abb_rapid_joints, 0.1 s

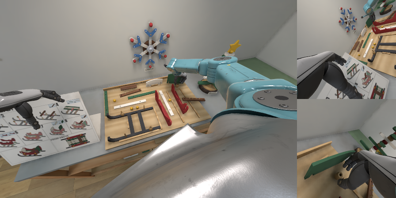R joints 65 56 -86 59 50 -78 117, 462 -593 66, 1 0 -100, -20 -98 0, 38, tips 15 20 124, 24 73 125, 6 73 125. L joints 96 54 -90 112 82 -55 16, 479 157 296, 0 -1 -100, -70 71 0, 96, tips 15 12 123, 21 -106 124, 4 -106 125. Torso joints 394. Base. Head -35 52. Camera 103 -43 624, 51 -35 -79, -57 -82 0
T_ROB_R: MoveAbsJ [64.9,55.7,-85.7,58.7,49.8,-78.0,116.8], vmax, fine, tool0;
T_ROB_R: g_MoveTo 37.6;
T_ROB_R: Set_thumb [15.1,20.4,124.3];
T_ROB_R: Set_index [24.2,72.9,125.4];
T_ROB_R: Set_middle [6.4,73.1,125.1];
T_ROB_L: MoveAbsJ [96.1,53.5,-89.7,112.1,82.4,-55.3,16.4], vmax, fine, tool0;
T_ROB_L: g_MoveTo 96.0;
T_ROB_L: Set_thumb [15.2,12.0,123.1];
T_ROB_L: Set_index [21.2,-105.7,124.2];
T_ROB_L: Set_middle [4.1,-106.2,125.3];
Set_torso [394.2];
Set_base [0.0,0.0,0.0];
Set_head [-34.8,52.0];

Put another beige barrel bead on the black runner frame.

T_ROB_R: MoveAbsJ [63.5,53.4,-85.7,55.1,49.4,-76.2,116.6], vmax, fine, tool0;
T_ROB_R: g_MoveTo 37.8;
T_ROB_R: Set_thumb [15.3,20.7,124.3];
T_ROB_R: Set_index [24.1,72.9,125.3];
T_ROB_R: Set_middle [6.4,73.3,125.2];
T_ROB_L: MoveAbsJ [96.1,53.5,-89.7,112.1,82.4,-55.3,16.5], vmax, fine, tool0;
Set_base [0.0,0.1,0.0];
